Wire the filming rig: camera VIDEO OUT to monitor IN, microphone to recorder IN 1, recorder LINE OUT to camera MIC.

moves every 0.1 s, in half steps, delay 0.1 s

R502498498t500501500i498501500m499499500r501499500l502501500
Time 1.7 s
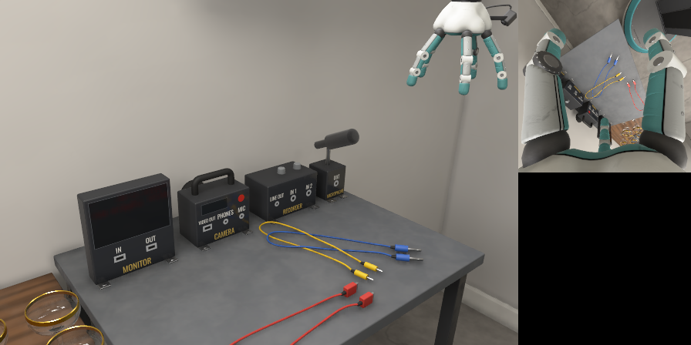C522 R600545494500600500429500429158t500410647i585472647m553573647r447573647l415472647e628437407

Rt500508501i491503502m495493502r505493502l509503502
Rt500531506i473509506m483477506r517477506l527509506
Rt500545506i473509505m483477505r517477505l527509505
Rt500542502i473509503m483477503r517477503l527509503
Rt500528497i473509499m483477499r517477499l527509499
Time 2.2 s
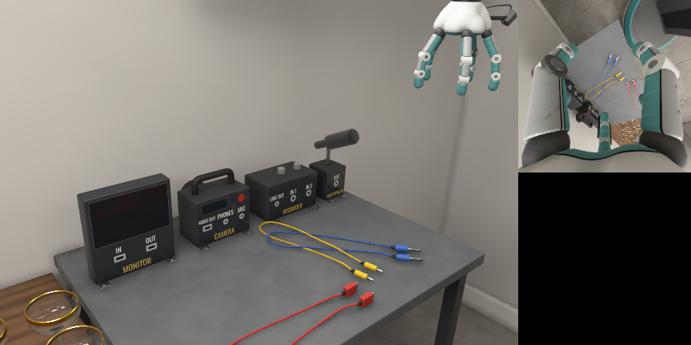C522 R600545494500600500429500429106t500446653i561480652m538552652r462552652l439480652e628437407

Rt500516495i476508498m484477497r515479497l524508497
Rt500511495i479507498m485479495r512483496l519506496
Rt500506497i481506498r508489496l513504496
Ri482506497r504494497l507502497
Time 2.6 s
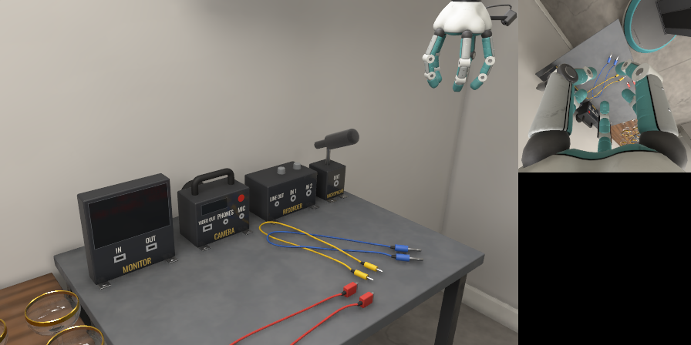C522 R600545494500600500429500429050t500470648i533489650m519526649r479529649l466489649e628437407

Ri485505496
Ri490503497m499498499
hold
hold
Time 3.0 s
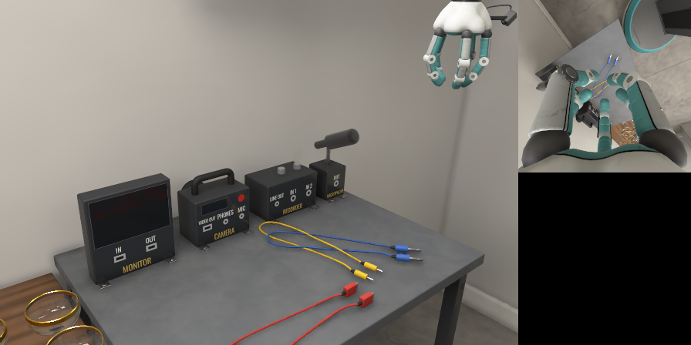C522 R600545494500600500429500429042t500471647i517495647m516522647r482525647l471490647e628437407

hold
hold
R502498498
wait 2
R502498498 B500501500
B502510500
B506524500
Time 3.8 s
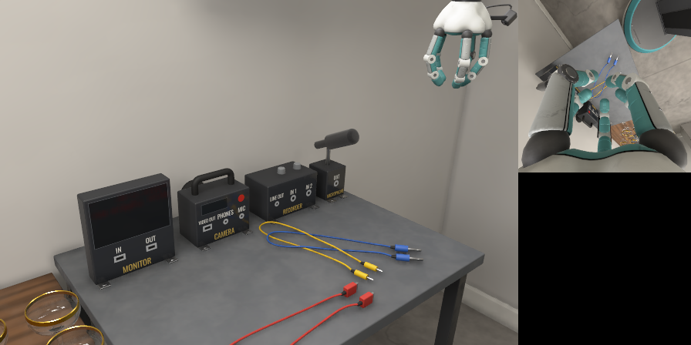C522 R600545493500600500429500429041t500471647i516495647m516521647r482525647l471490647e627437406

B510539500
B512549500
B513554500
B513553499
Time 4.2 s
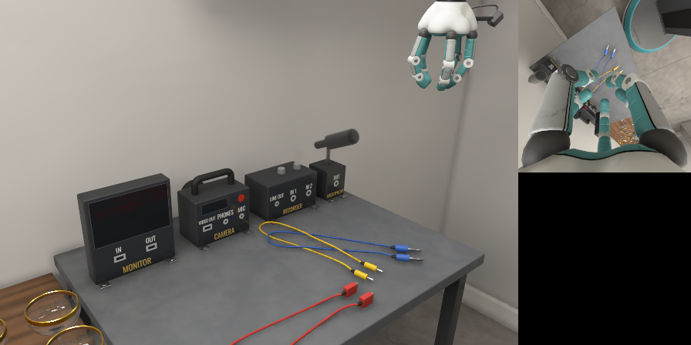C522 R585545484500600500429500429041t500471647i515495647m516521647r482525647l471490647e610437395

B511546499
B508535500
B505520500
hold
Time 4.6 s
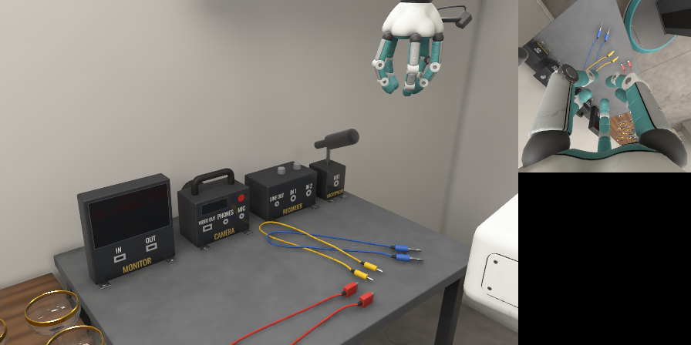C522 R568545474500600500429500429041t500471647i515495647m516521647r482525647l471490647e596437387

hold
hold
hold
hold
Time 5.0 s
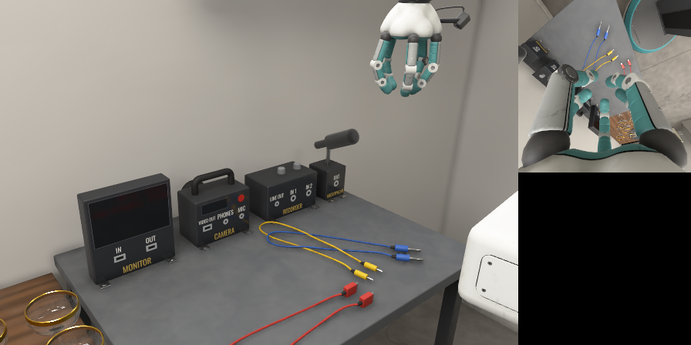C522 R570545475500600500429500429041t500471647i515495647m516521647r482525647l471490647e597437387

hold
hold
hold
hold
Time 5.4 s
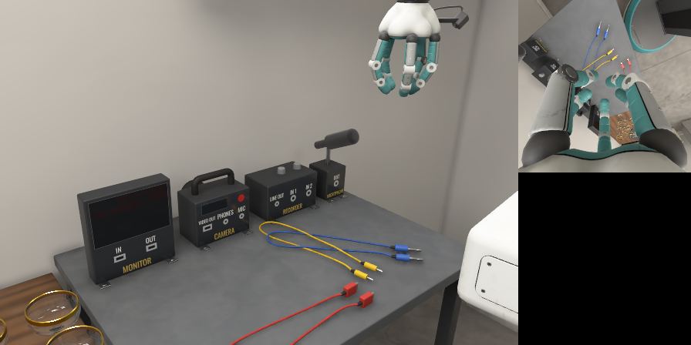C522 R569545474500600500429500429041t500471647i515495647m516521647r482525647l471490647e597437387

R500500498
R496502497500502502500
R490506499499506504500
R484510498501510504500
R476512497501514506500
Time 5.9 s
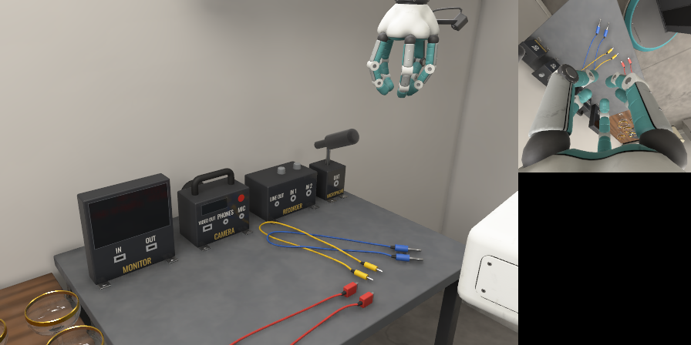C522 R567546474498600500427499431041t500471647i515495647m516521647r482525647l471490647e596437388

R471516494499516508500
R464520495499520510500
R460524495499524510500
R455528492498528512500
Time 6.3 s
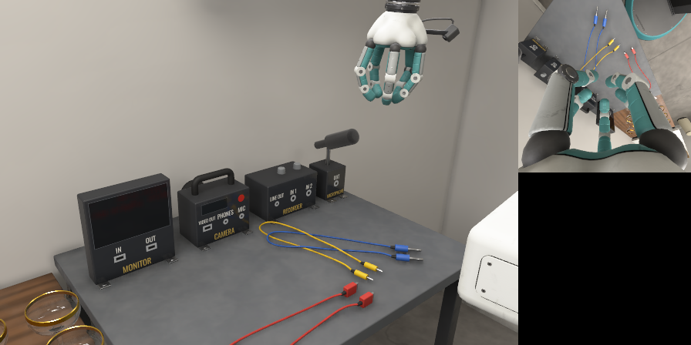C522 R560550473493600500419494442041t500471647i515495647m516521647r482525647l471490647e594438390

R449530489498532514500
R445532489496536516500
R443534486496540516500
R441536486494542515500
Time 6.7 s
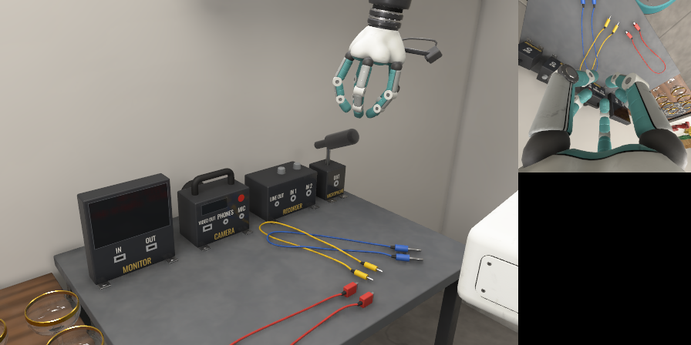C522 R548557471483599501408484464041t500471647i515495647m516521647r482525647l471490647e591440393

R438538484492546515500
R438542482490550515500
R440542480490554517500
R442544480488556517500
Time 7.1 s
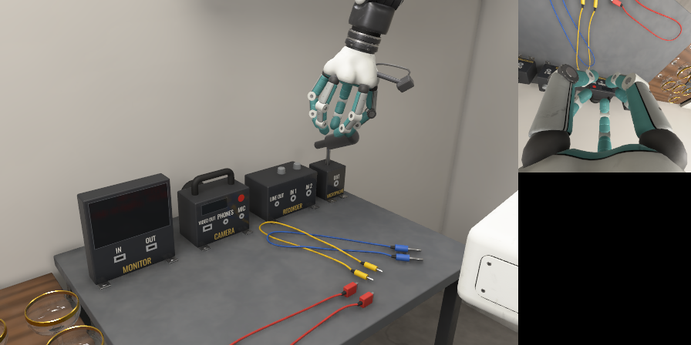C522 R534566468474596502404474499041t500471647i515495647m516521647r482525647l471490647e586442397

R444544478486560514500
R447548475484564514500
R451550475484566514500
R455550476482568512500
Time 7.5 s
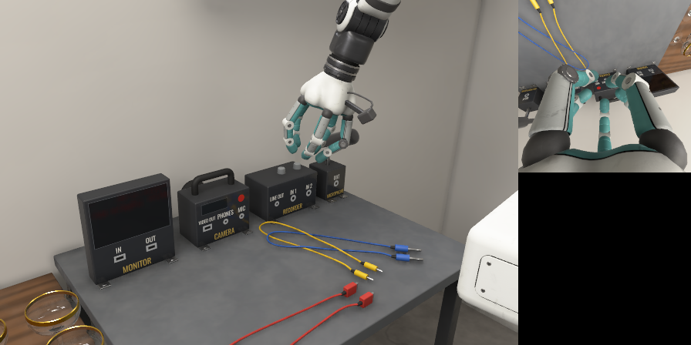C522 R521576464466594506417467545041t500471647i515495647m516521647r482525647l471490647e580445400

R461552473482570512500
R469552474483572510500
R475552474483576510500
R479552477483578510500
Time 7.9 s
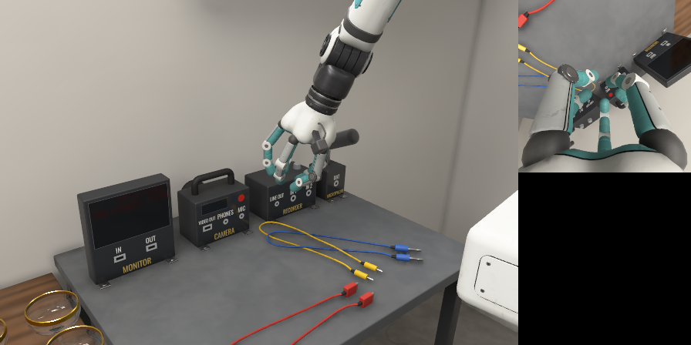C522 R513588459464592513455470584041t500471647i515495647m516521647r482525647l471490647e573449403

R485550480485578508500
R490544485489580509500
R494542487491582509500
R497538490493582509500
